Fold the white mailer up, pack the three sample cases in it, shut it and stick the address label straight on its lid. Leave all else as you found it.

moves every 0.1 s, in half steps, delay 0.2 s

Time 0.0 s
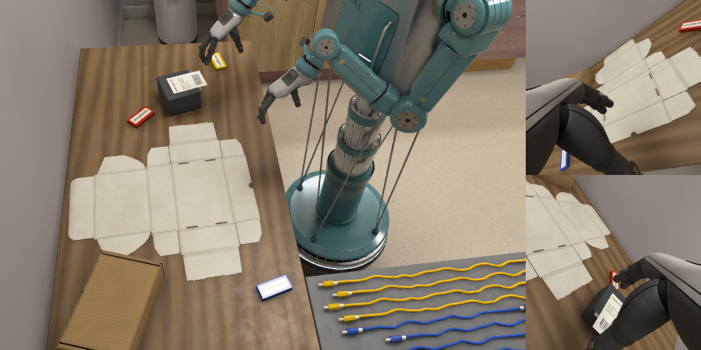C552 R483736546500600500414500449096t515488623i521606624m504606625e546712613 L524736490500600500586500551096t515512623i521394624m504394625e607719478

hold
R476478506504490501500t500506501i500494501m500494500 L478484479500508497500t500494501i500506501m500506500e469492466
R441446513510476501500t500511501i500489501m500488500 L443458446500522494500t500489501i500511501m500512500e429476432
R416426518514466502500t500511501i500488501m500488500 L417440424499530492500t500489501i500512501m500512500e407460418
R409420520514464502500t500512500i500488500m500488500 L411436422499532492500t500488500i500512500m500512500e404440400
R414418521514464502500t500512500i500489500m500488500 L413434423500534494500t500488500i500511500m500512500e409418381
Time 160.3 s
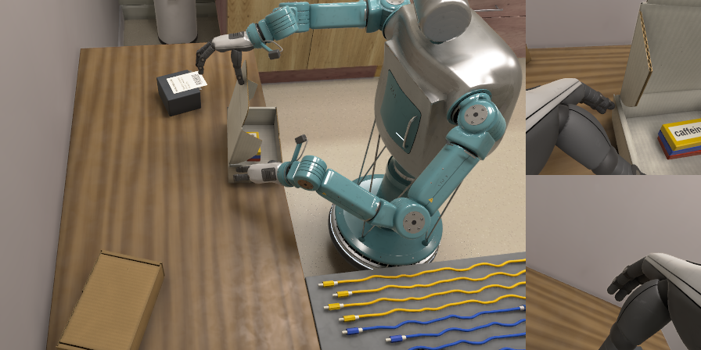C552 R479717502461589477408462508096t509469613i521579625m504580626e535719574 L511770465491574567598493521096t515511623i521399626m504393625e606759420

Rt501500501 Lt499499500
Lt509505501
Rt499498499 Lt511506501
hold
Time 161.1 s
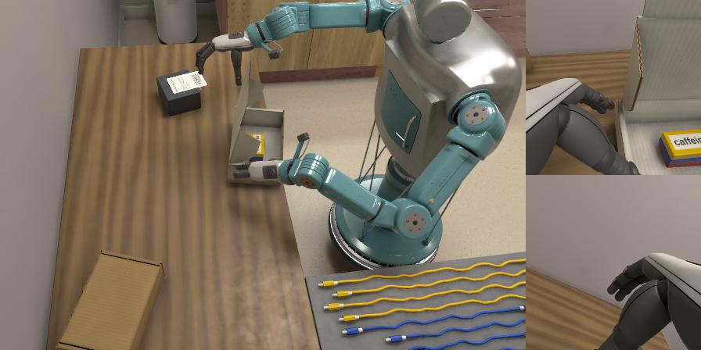C552 R479717502461589477408462507090t511475617i521579625m504580626e535719574 L511767464493574567599496515096t515512623i521399626m504393625e605757419

L495522506500518500500
L499528504500508500500
L500534503i500495499
L502534501
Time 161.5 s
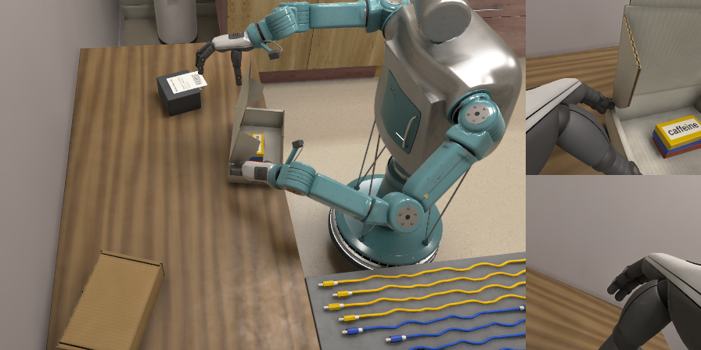C552 R479717502461589477408462507090t510474617i521579625m504580626e535719574 L510770466503574567600497500096t516512623i522398625m504393625e601755422

Lt496499500i497494498
Lt493499500
Lt492498500i495496498
R496500499 Lt491498500i494496498
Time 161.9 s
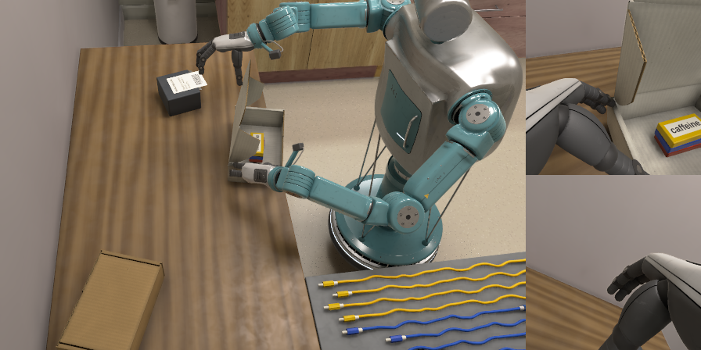C552 R479717502461589477408462507091t510474616i521579625m504580626e535719574 L510771465503573568600497499096t521513623i525395624m504393625e601755422

R488500498499498502500 L499528507497494497500t490498500
R481500497 L498528509497490497500t489498500i493497499
R479500498499498502500 L496528507498488496500t489497500
R479500498500496503500 L496528507498488496500t489496501i494498499
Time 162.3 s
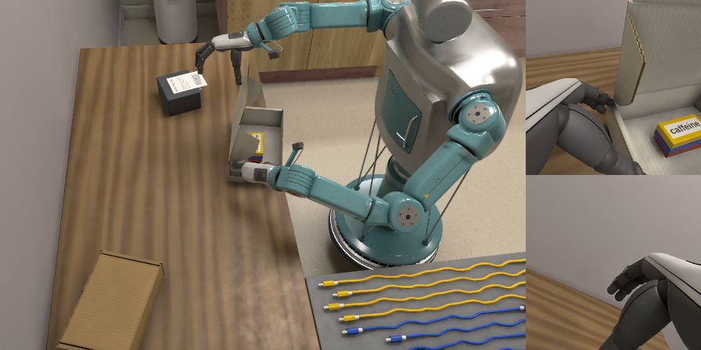C552 R478717502461589476408461507091t510473616i521579625m504580626e535719574 L509770466501573568600498501096t519514622i523394624m504393625e601756422

R480500499 L497524510497488500500t487493501
R482498500500496500500 L498520509496488502500t486490502i503502501
R481498497499496502500 L498520509497486503500t487488503i504502501
R479500498500498503500 L495522509497486503500t488485503
